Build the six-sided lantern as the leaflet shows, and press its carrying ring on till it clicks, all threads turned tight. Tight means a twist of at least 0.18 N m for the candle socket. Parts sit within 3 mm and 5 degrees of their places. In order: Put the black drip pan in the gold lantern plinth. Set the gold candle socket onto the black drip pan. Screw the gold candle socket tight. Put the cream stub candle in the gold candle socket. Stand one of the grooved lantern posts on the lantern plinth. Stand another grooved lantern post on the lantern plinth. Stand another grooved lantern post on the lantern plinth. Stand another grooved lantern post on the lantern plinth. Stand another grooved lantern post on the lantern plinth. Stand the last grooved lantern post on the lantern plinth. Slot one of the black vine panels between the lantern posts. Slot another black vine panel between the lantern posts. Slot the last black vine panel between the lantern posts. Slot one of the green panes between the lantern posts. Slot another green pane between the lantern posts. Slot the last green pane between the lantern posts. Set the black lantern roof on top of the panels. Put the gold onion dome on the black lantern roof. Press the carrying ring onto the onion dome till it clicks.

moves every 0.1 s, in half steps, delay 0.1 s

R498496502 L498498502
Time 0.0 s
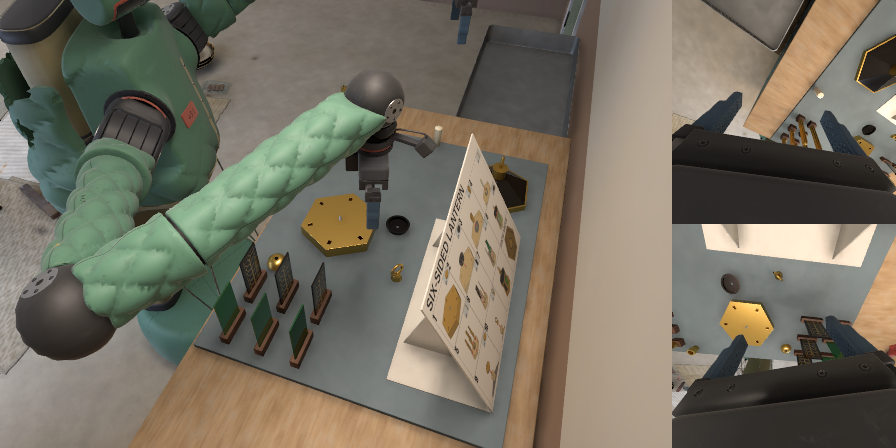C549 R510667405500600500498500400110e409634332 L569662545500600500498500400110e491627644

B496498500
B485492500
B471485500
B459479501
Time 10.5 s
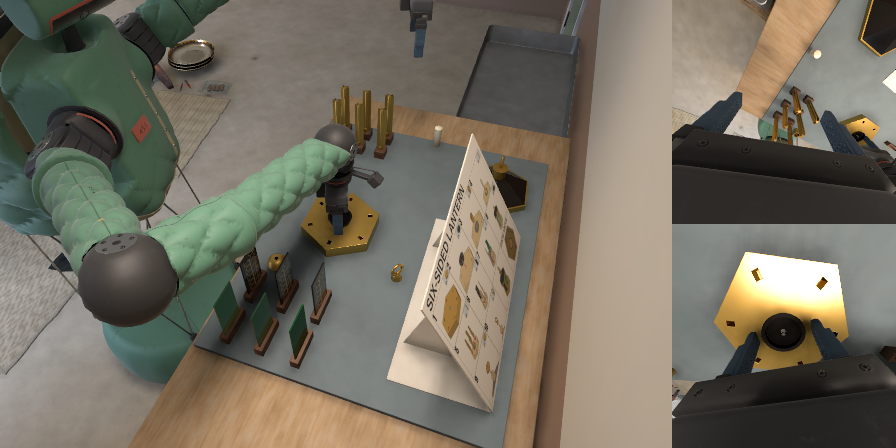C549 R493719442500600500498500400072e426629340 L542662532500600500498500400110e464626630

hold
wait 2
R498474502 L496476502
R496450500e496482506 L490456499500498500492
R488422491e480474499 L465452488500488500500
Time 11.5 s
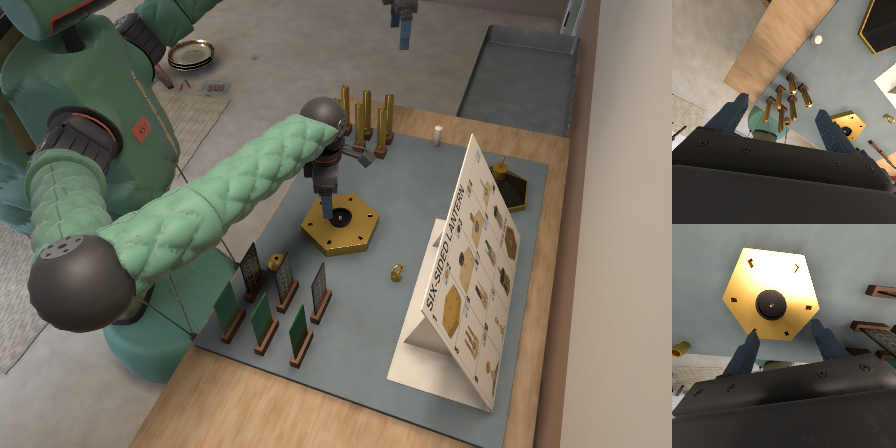C549 R485696434501600500496500400072e411625332 L527658526500600501518501402085e461622632

R431454434500506500500 L421560470498468500492e500510508
R425460432500506502500 L419562470498470500500e504514504
R423458432498506502500 L419558470500470500491e506512500
R427458432498506500500 L419556470500468502500e508508494
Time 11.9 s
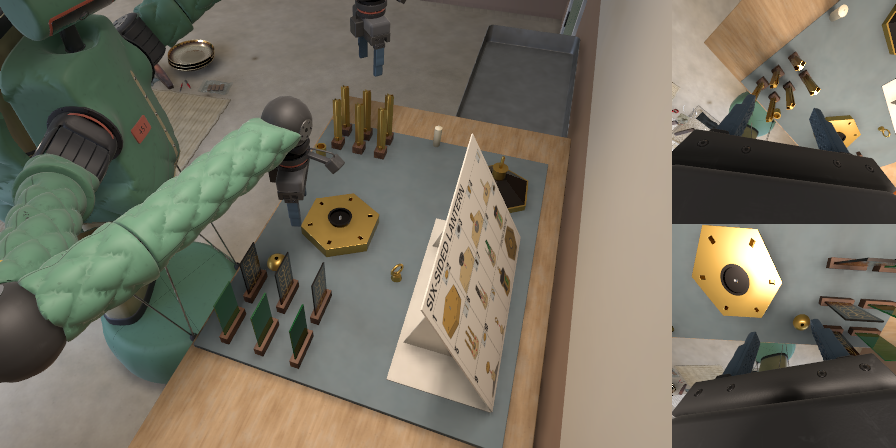C549 R470687419501600500491500400072e391634321 L510671518501600501540500409068e460623634

R425458430500508500500 L418560468498468502492e508508492
R427460432500506502500 L422556468498470500500e511506489
R427458432498506502500 L421560470500470500493e513506485
R427458432498506502500 L427564472500472500500e517510481
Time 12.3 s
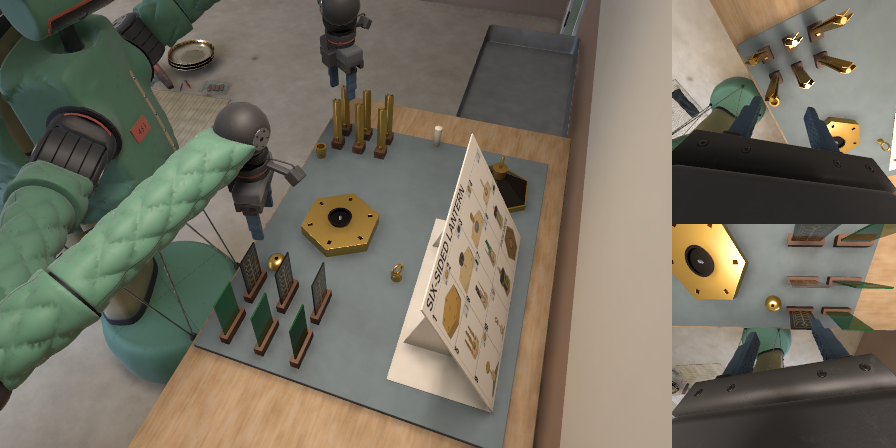C549 R455679404501600501486501401072e372649312 L493685511501600500561500421053e460623633

R425458432498506502500 L435570477500474502497e519514479
R425456432498508502500 L451576482500480502500
R431460438 L467576488498488500500
R456474460500504502500 L482550497
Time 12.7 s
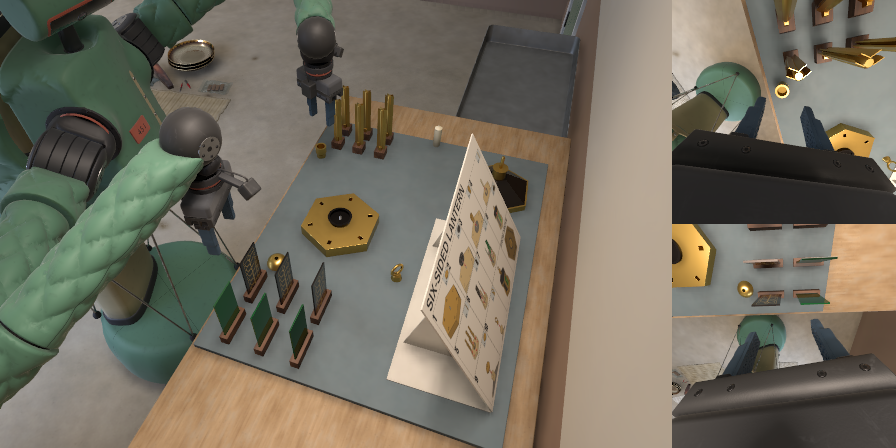C549 R439670389501600500482500402072e358667309 L482702506500600500572500431050e464626630

R481488485 L494518502
R494492498 L500500502500500500500
R494494500 L500500502
R492494498
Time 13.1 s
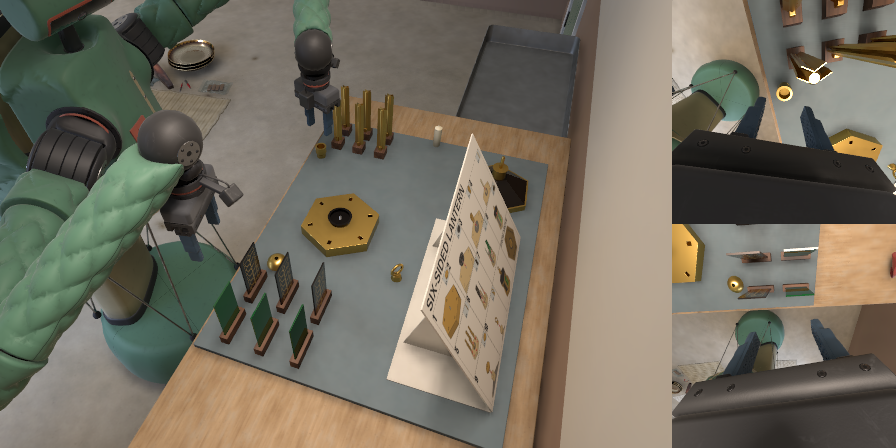C549 R437669387500600500481500402072e356670309 L482704506500600500573500431050e465628630

R492494496e498502502 L496500502
R494494496e498500502 L496500502
R494494498e498500502 L498500502
R494496500500502500500e490492499 L500500502e504506494
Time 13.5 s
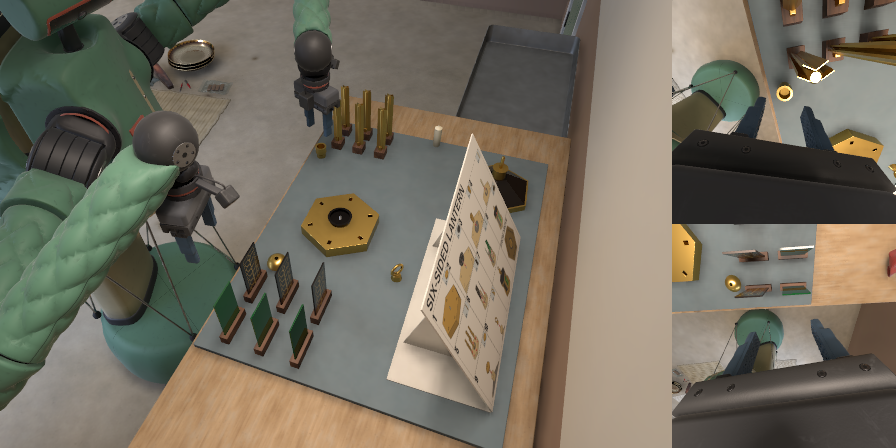C549 R436668385500600500481500402072e355671309 L482705506500600500572500431050e465628630

R492496498e488490499 L498500502e502502494
R492496498e484490501 L498500502e504504492
R490494496e482490503 L498500502
R488490493e480486503 L498500502
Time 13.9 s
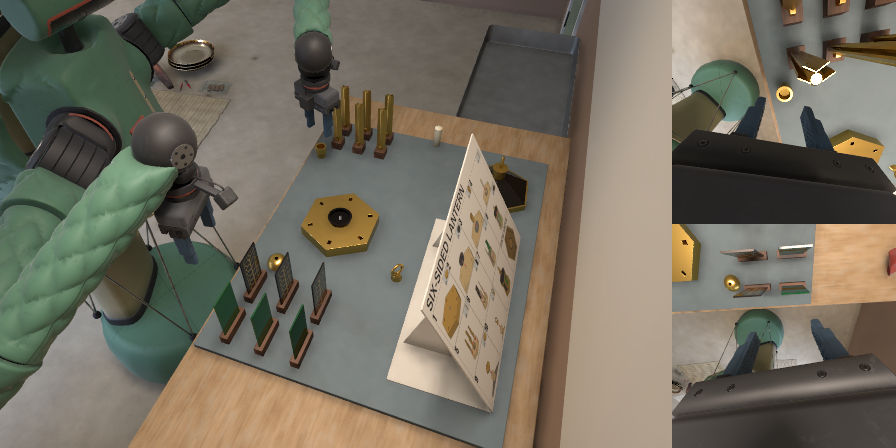C549 R435668385500600501480501402072e354671309 L482705506500600500572500431050e465628629

R488490493e480484503 L498502502
R488488493e478480501 Le504504492
R486490493498502500500 L498500502
R486486491 L498500502
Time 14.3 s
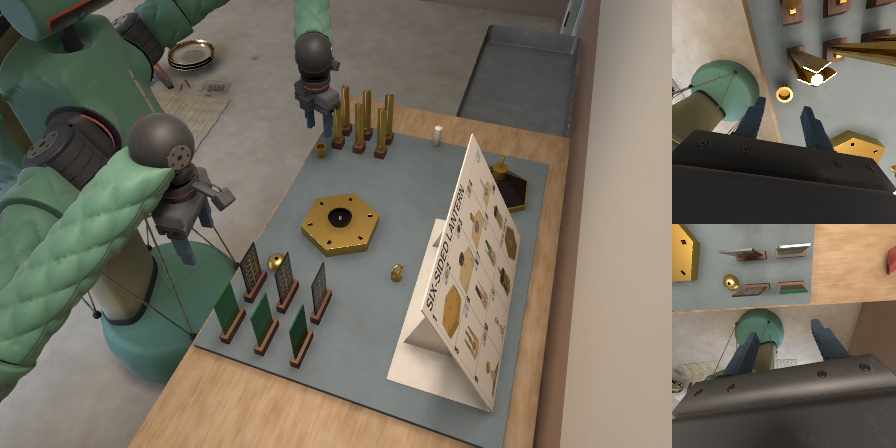C549 R434668384500600501480501402072e352670309 L482706506500600500572500431050e465628629

R486484491 L498500502
R486486493 L498502502
R488486493 L498502502
R490490494
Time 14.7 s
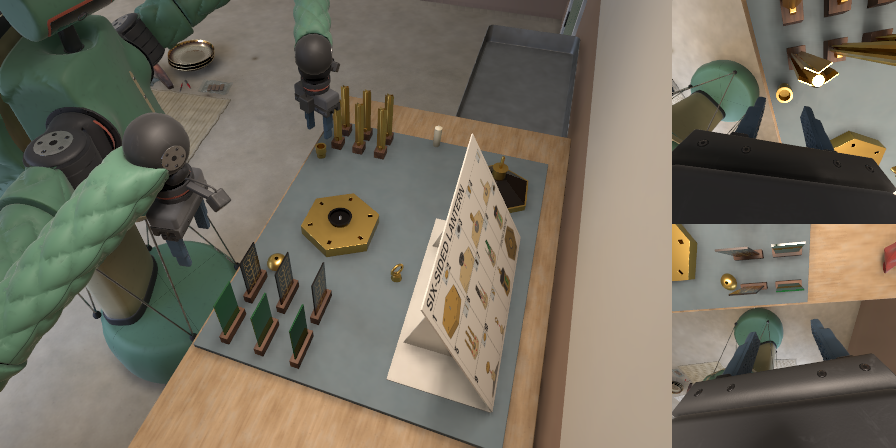C549 R433667383500600500479500402072e349668309 L482707506500600500572500431050e465628629

R492494496 L498500502
R492494498 L498500502
R492494498 L498502502
R494494500
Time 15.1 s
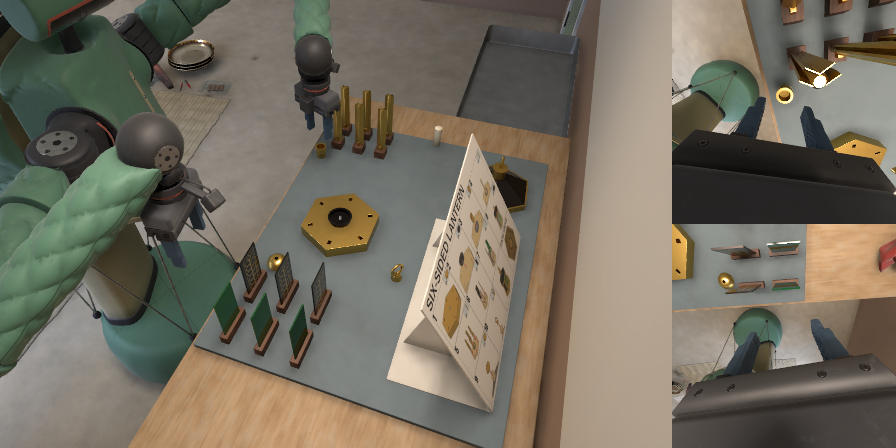C549 R432666381500600500480500402072e346668309 L482708506500600500572500431050e465629629

R494494500 L498500502
R492494498 L498500502
R492494498 L498500502
R494494498500502500500 L498500502
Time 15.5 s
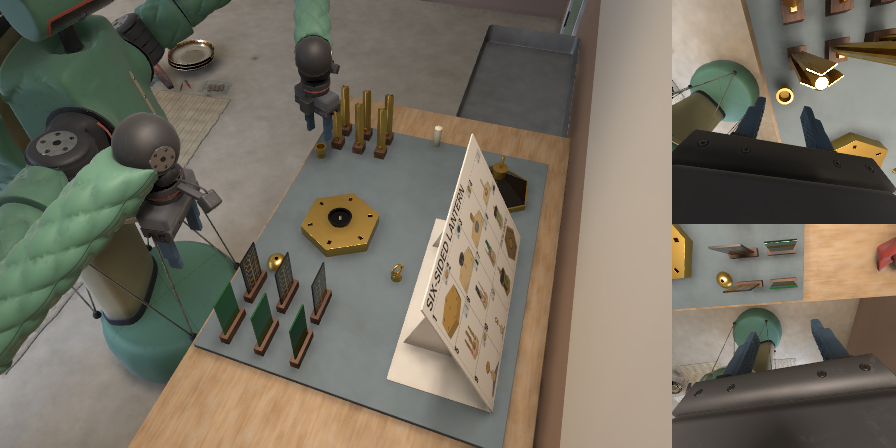C549 R431665381500600500479500402072e345667309 L482708506500600500572500431050e465629629

R494494498
R492494496e492494502 L498502502
R471482477500502498500e450480507
R442466451500504498500e401470515 L498498502
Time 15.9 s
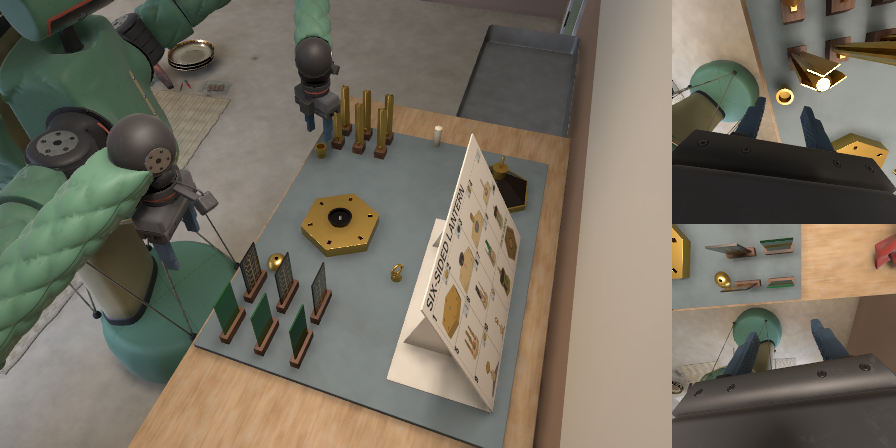C549 R428664378500600500478500402072e339666310 L482709506500600500572500431050e466629629

R423456434500506500500e377464524
R423456432500506500500e374456534
R429462434498506500500e376450542
R431464436498506500500e386456546
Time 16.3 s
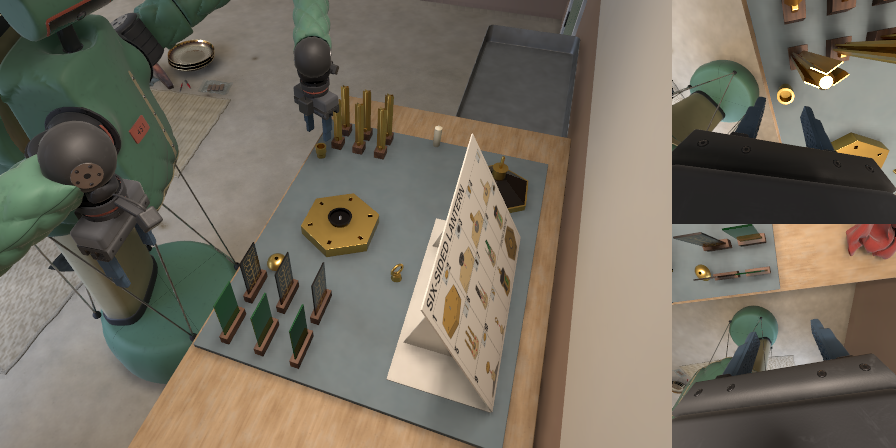C549 R412656363500600500474500403072e309656317 L481709506500600500572500431050e466629629

R439490445500506500500e387456554
R448524451500506500500e395468555
R462542468e419468550
R481546487e446458541
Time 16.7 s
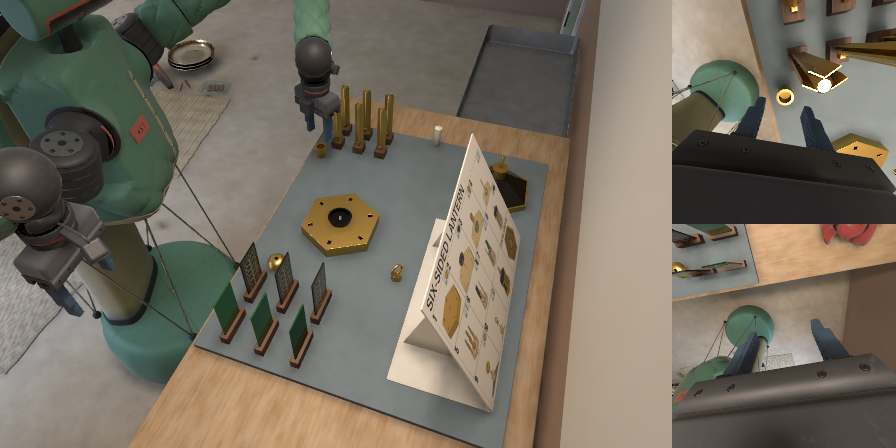C549 R402658353500600500470500404072e290650326 L482709506500600500572500431050e466629629

R494534498e473462527
R500514502e494484508
Re506496498
R498496502
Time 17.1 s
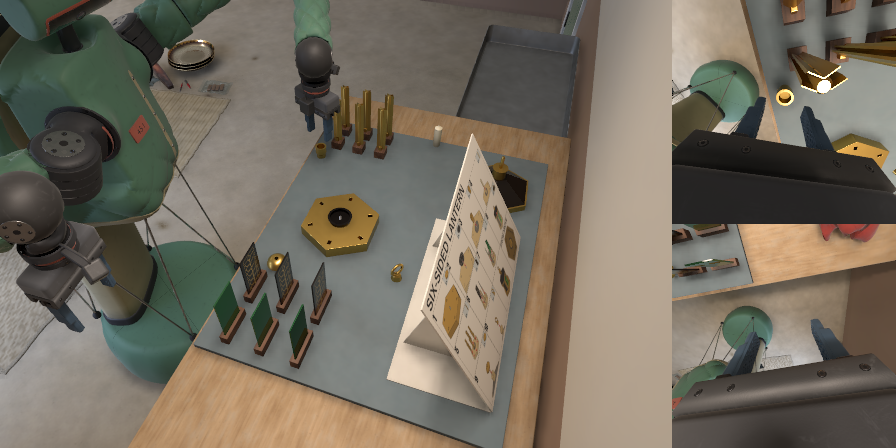C549 R401664352500600500470500404072e281644333 L482709506500600500572500431050e466629629

hold
hold
hold
R498496504 L498496504
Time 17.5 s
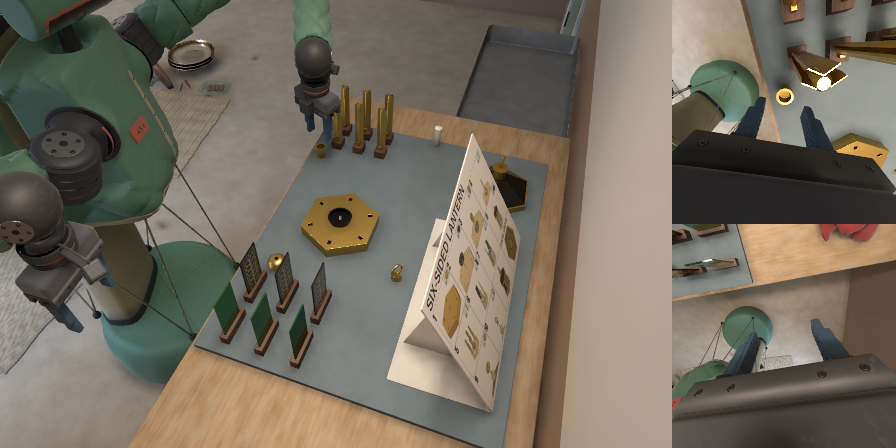C549 R401664352500600500470500405072e281644333 L482709506500600500572500431050e466629629

hold
R498498504 L496496504
hold
hold
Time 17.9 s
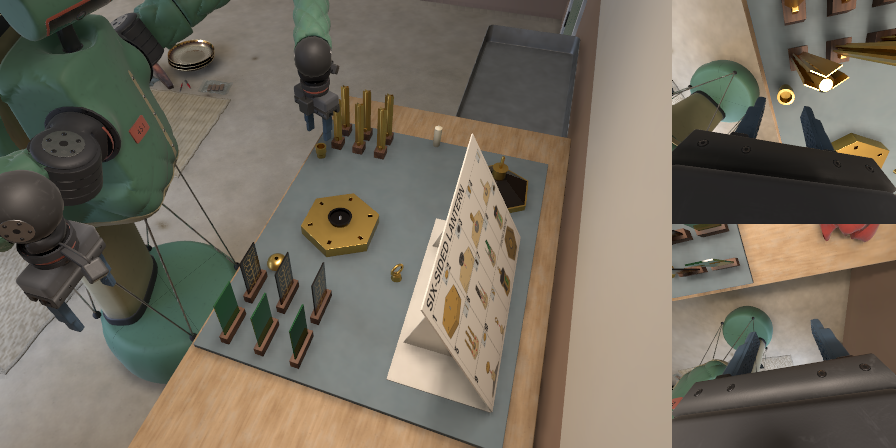C549 R401664352500600500470500405072e281644333 L481708507500600500572500431050e465629629

R498496502 L502514498
L504532496500498500500
L502544498
L500546500
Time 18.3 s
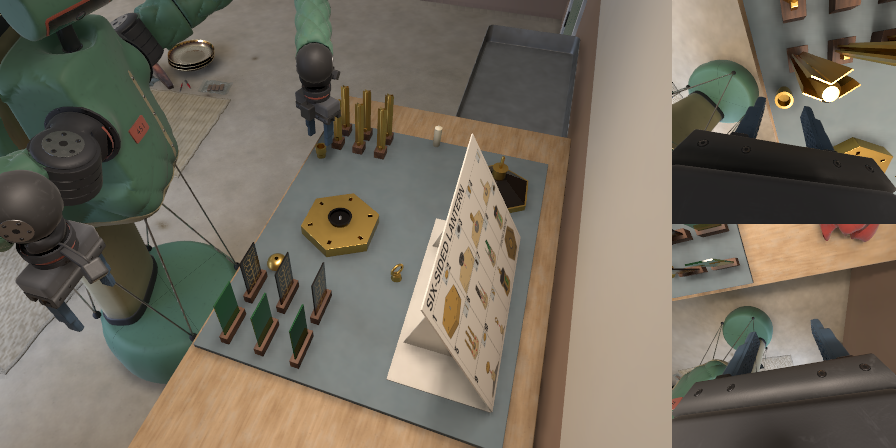C549 R401664352500600500470500405072e281644333 L482715506500600500573500432050e468632628

L498544502
L498536502
L496522502
hold
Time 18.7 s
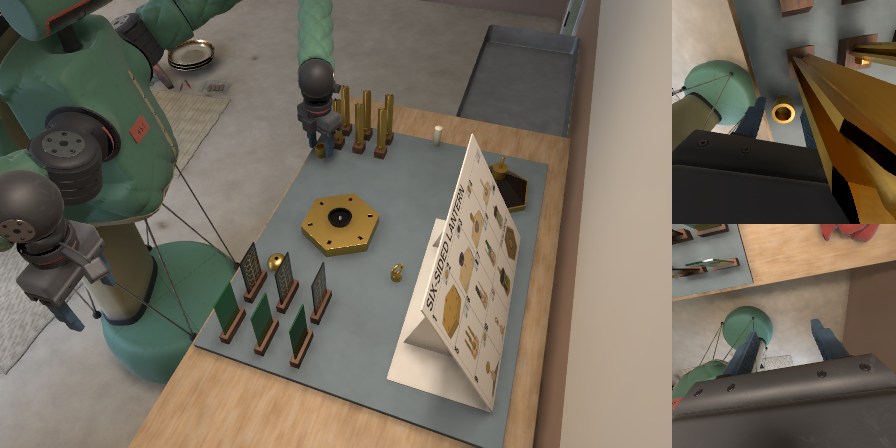C549 R401664352500600500470500405072e281644333 L482723506500600500573500432050e469637627

hold
L500496502500500500460
L500496502500500500460
L498498502498500500460
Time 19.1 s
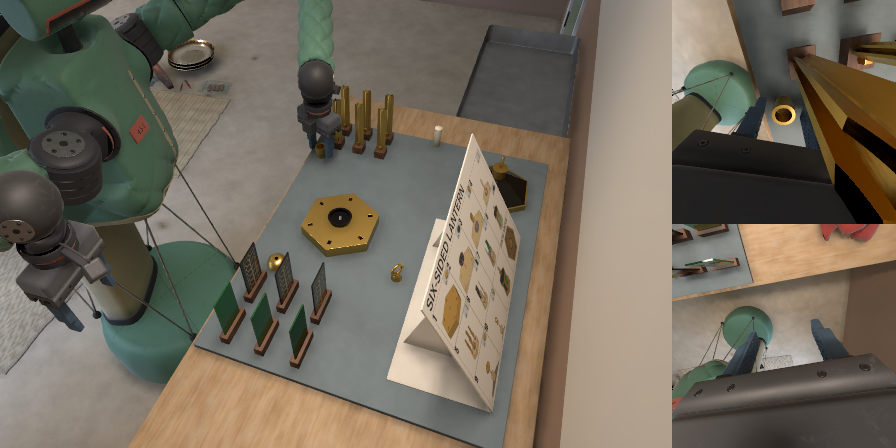C549 R401664352500600500470500405072e281644333 L482723506500600500573500432028e469637627

L498498502498500500472
hold
hold
L498476502e498486492
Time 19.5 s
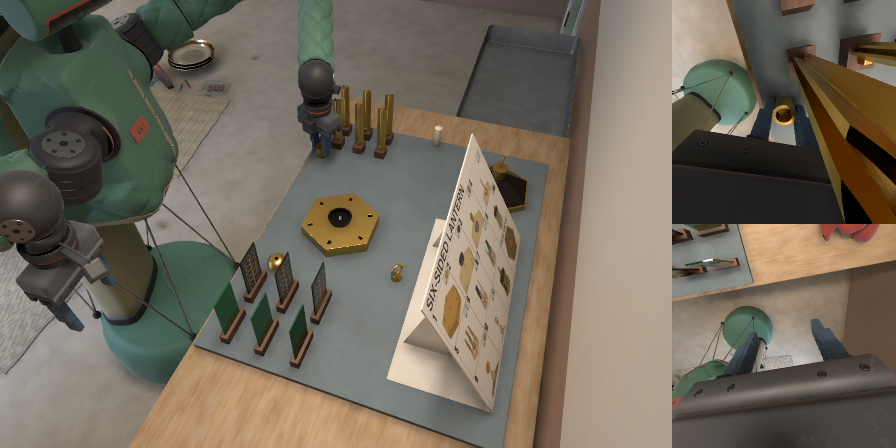C549 R401664352500600500470500405072e281644333 L482723506500600500573500432028e469637628

L498452500e492470494
L501424486500498500500
L504412470500494500500
L509420444500490500500
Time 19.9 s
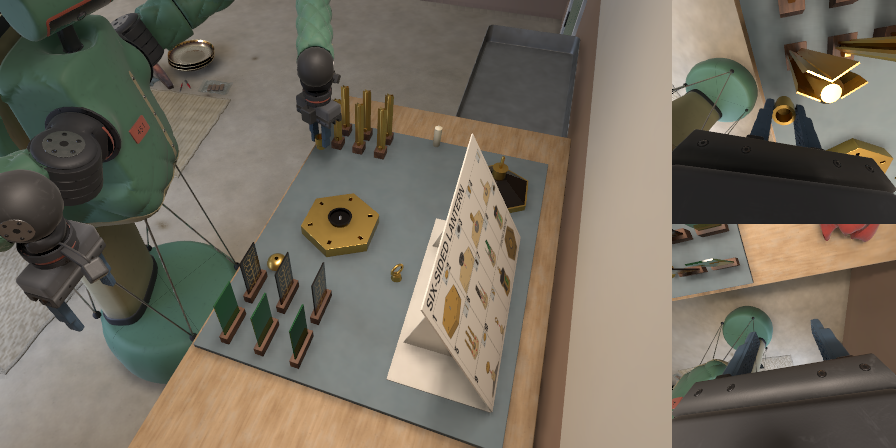C549 R401664352500600500470500405072e281644333 L483709502500600500574500433028e468629625

L514442421500486500500
L517462407500484500500e531472401
L517474403500482500500e529476397
L517478399500480498500e527480393
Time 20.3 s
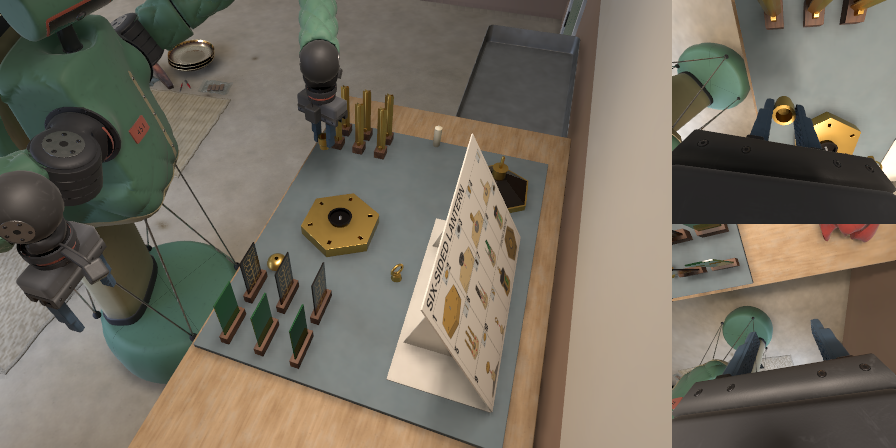C549 R401664352500600500470500405072e281644333 L487700483499600500582501442028e473623607

L517478401498482498500e523486395
L517478401498482500500
L517478399498482500500
L517484399498482498500
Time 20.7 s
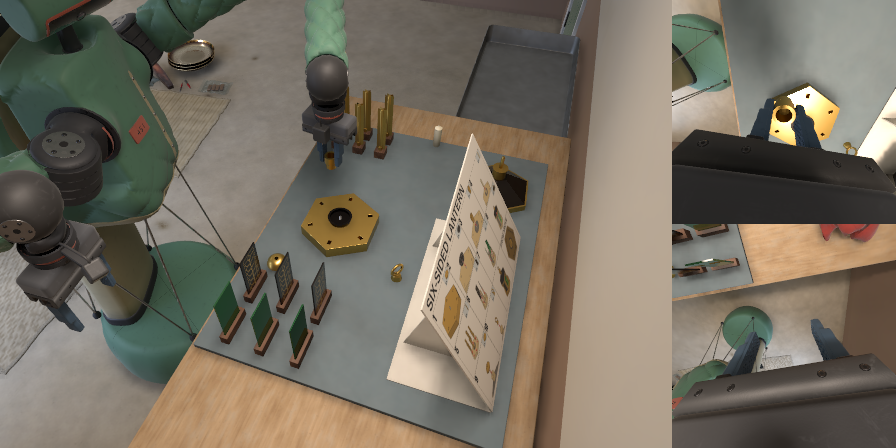C549 R401664352500600500470500405072e281644333 L491696461499600500589501454028e478620585

L517496407498482498500e509498396
L512526423500486500500
L509550444500490500500
L505556472498494498500
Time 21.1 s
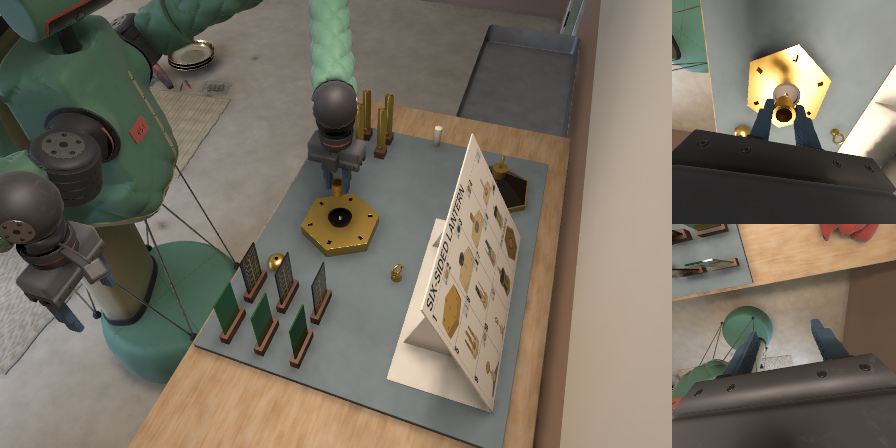C549 R401664352500600500470500405072e281644333 L494701443499600500593501464028e480622567

L500548492
L498524504
hold
hold
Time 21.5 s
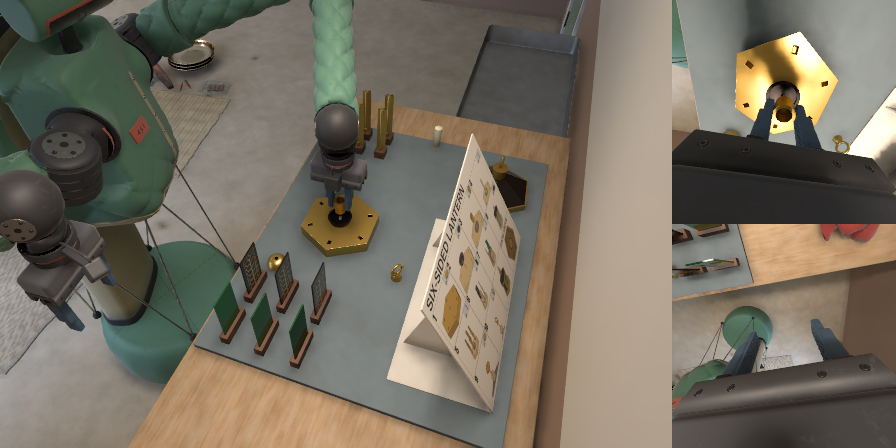C549 R401664352500600500470500405072e281644333 L494708442500600500594500465028e481625565

hold
hold
hold
L498510502
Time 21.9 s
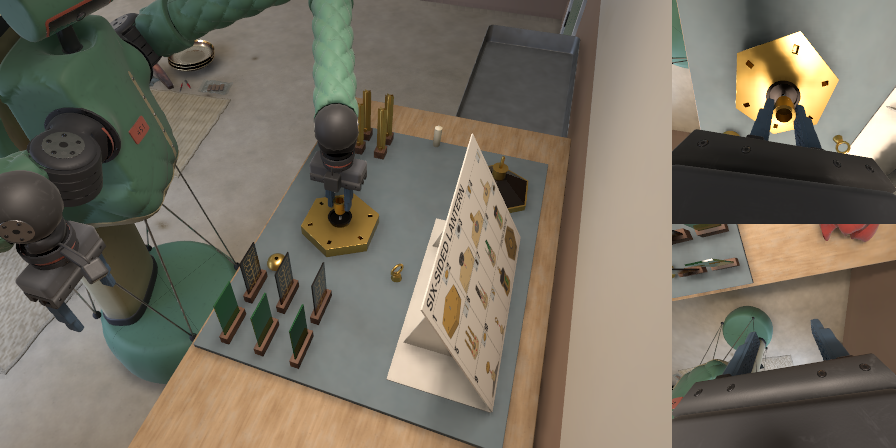C549 R401664352500600500470500405072e281644333 L494708442500600500594500465028e481625565

L498522502
L498522502
L498514502
L498508502500500500500
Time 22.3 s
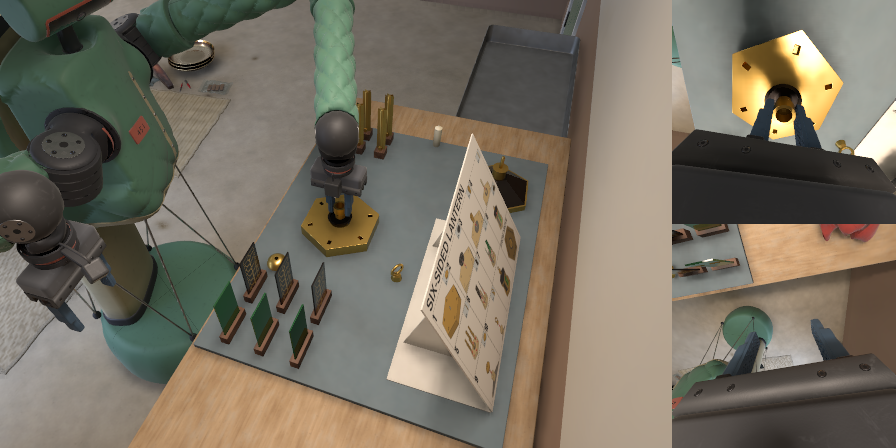C549 R401664352500600500470500405072e281644333 L494712442500600500594500465028e482628565

L498508502e503508486
Le501504486
hold
hold
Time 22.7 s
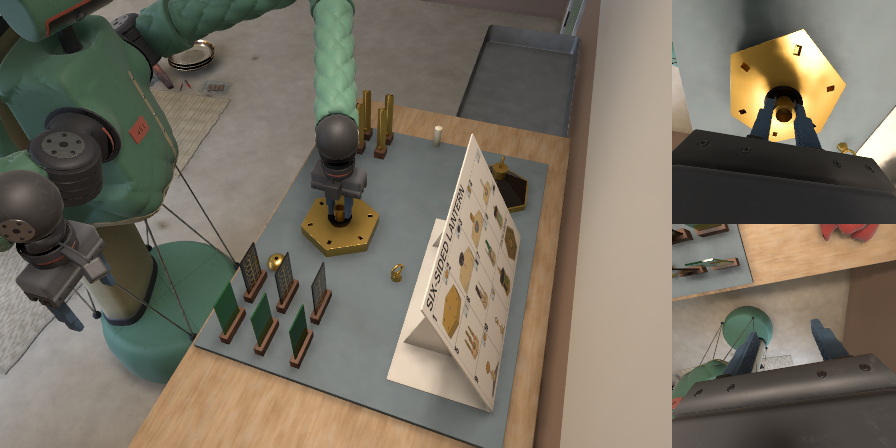C549 R401664352500600500470500405072e281644333 L494714442500600500594500465028e482628564

hold
L500500502500544500500
L498500502500588500500e514540499
L498500502500604500500
L498500502500606500500e512540497
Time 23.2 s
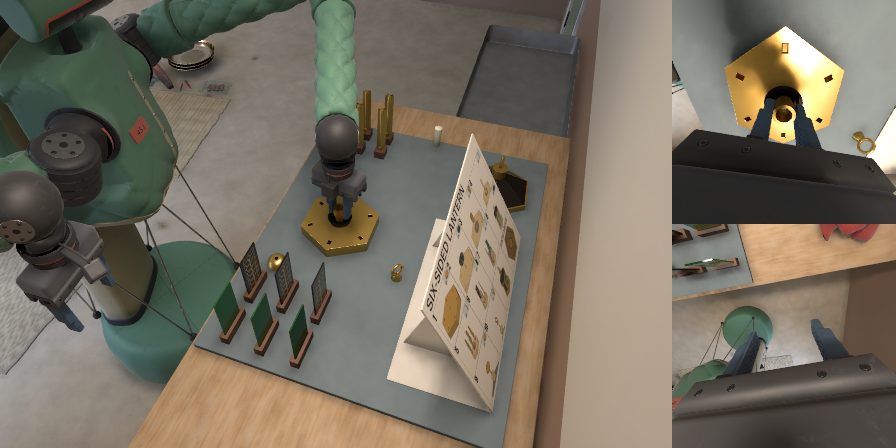C549 R401664352500600500470500405072e281644333 L494714442500600500572500431028e484633566

L498500502500608500500
L498500502500608500500e510536495
L498500502500608500500
L498500502500608500500e508532492
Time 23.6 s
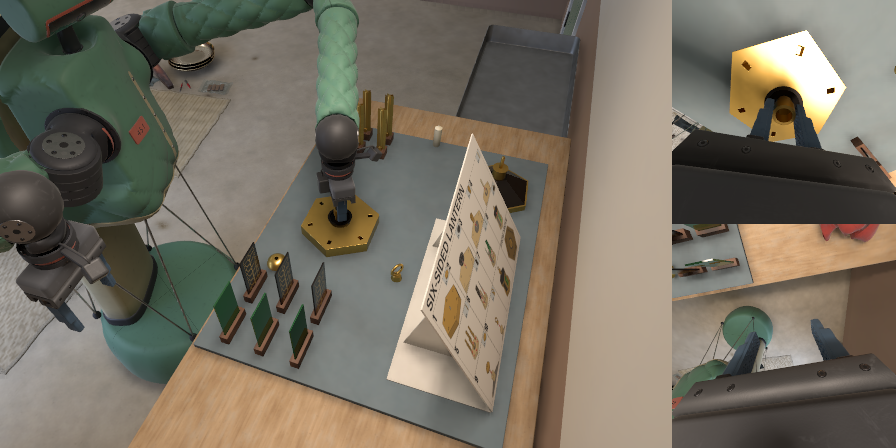C549 R401664352500600500470500405072e281644333 L494714442500600500501500400028e486640567

L498500502500608500500
L498500502500606500500
L500500502500606500500e506530492
L500500502500608500500
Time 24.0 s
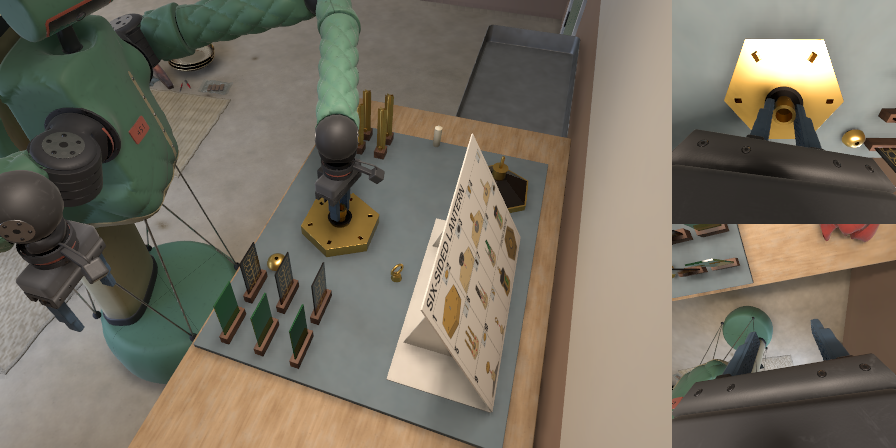C549 R401664352500600500470500405072e281644333 L494714442500600500429500430028e487646567

L500500502500604500500e506530490
L500500502500606500500
L500500502500608500500e504524490
L500500502500608500500
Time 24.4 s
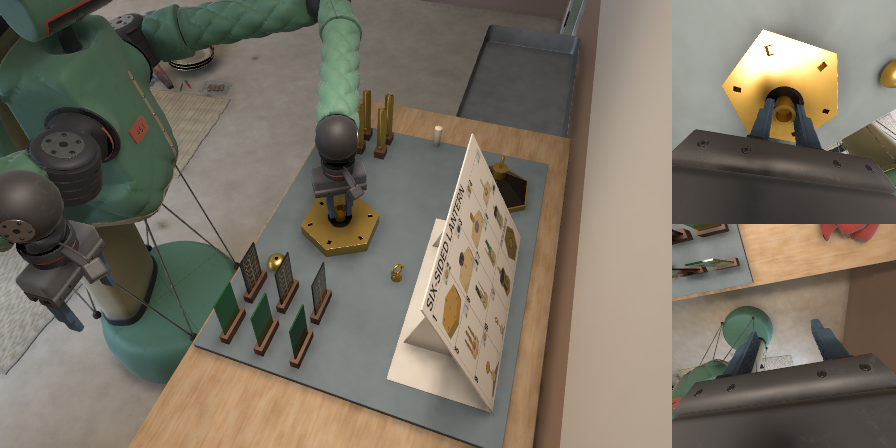C549 R401664352500600500470500405072e281644333 L494714442500600500400500491028e488650568

L500500502500606500500e504524492
L500498502500608500500
L500498502500606500500e502518492
L500498502500608500500
